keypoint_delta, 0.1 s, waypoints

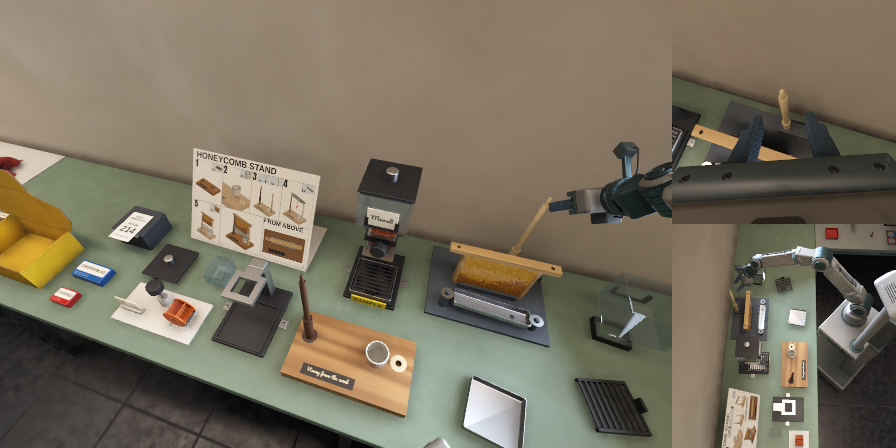R 521 493 517, -3 77 64, 100 -2 7, 46. Base. Head 60 47. Camera 1617, 0 73 68, 100 0 0

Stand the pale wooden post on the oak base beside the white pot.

R497535522500500500500500500 B500500500 E496500
